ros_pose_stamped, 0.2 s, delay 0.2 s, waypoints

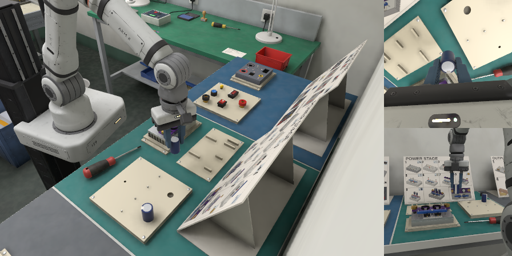R 534 -89 127, 0 0 -100, -64 -77 0, 29. Camera 790 -610 671, -28 71 -65, 92 39 3
pose: {position: {x: 0.5338, y: -0.0888, z: 0.1267}, orientation: {x: 0.940, y: -0.342, z: 0.001, w: 0.000}}
gripper: {position: 0.0287}

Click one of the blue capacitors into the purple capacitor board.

pose: {position: {x: 0.4985, y: 0.0243, z: 0.1274}, orientation: {x: 0.982, y: -0.190, z: -0.001, w: -0.004}}
gripper: {position: 0.0189}
